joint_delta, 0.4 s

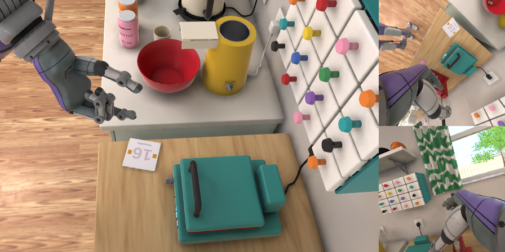R joints 110 36 -61 141 -144 87 -56, 436 35 377, 41 74 -53, 90 -27 33, 96, tips 15 -12 123, 21 106 124, 4 106 125, -13 107 122. L joints 42 86 33 118 -68 91 20, 405 333 420, 91 -39 -12, 19 14 97, 27, tips 15 -17 124, 16 -74 125, 6 -44 73, -10 -40 64. Torso joints 461. Camera 432 19 838, 12 53 -84, 99 -10 8

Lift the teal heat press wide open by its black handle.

R502499501500502501500500 L428280570530490433762510t500506500i500492500m500500502r500501502 T499
